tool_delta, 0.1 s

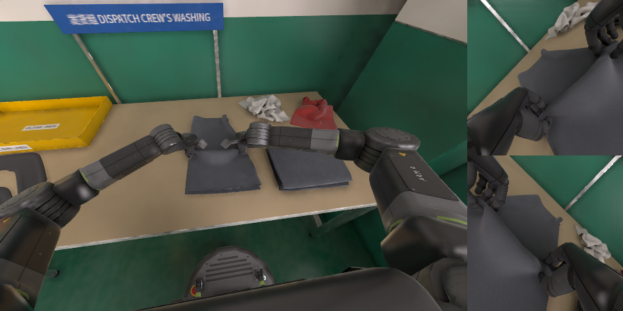R 36 527 438, 0 100 1, -28 -1 96, 3, tips 18 43 121, 21 61 126, 4 61 125, -13 56 122, -27 57 109. L -166 527 426, 0 100 1, -13 1 -99, 1, tips 18 -44 121, 21 -61 125, 4 -58 125, -13 -55 122, -28 -56 109. Base. Head -8 48. Camera 545, 1 78 62, 100 -1 0

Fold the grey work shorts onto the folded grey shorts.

R499498505501500500497t501520491i499481493m500490496r500498499l500499500 L499502505499500500499t501480491i499520493m500509496r500502500l500502500 B500500500
